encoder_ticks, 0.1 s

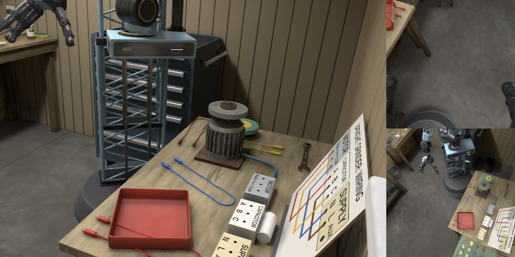R joints 60 -1 3 143 67 22 -5, 404 -349 341, 54 -19 -82, -36 -93 -2, 152, tips 0 -93 176, 30 122 160, 0 90 178, -30 122 160. Torso joints 564. Base. Camera 1642 -234 575, -87 28 -40, 28 96 7
2729,2038,2084,3671,2807,2301,1990,152,0,-93,176,30,122,160,0,90,178,-30,122,160,564,0,0,2048

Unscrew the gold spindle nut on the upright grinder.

2709,2045,2101,3660,2767,2302,2046,152,0,-92,176,30,126,156,0,90,178,-30,126,156,564,0,0,2048
